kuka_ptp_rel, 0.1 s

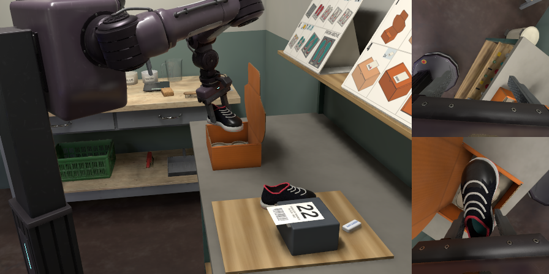R joints 104 16 -114 97 -65 -4 80, 510 -29 1019, 26 1 -97, -97 -2 -26, 54. L joints 144 77 -135 127 -82 5 -143, 406 329 1116, 19 0 -98, 97 -17 19, 110. Torso joints 833. Base. Camera -344 -997 1449, 59 72 -37, 76 -64 -5

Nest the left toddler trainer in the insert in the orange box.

R: PTP_REL {A1 -1.09, A2 -1.91, A3 0.28, A4 -3.91, A5 -1.11, A6 0.31, A7 2.99}
R: GRIP(44.1)
L: PTP_REL {A1 0.00, A2 0.03, A3 0.01, A4 0.06, A5 -0.02, A6 -0.03, A7 0.03}
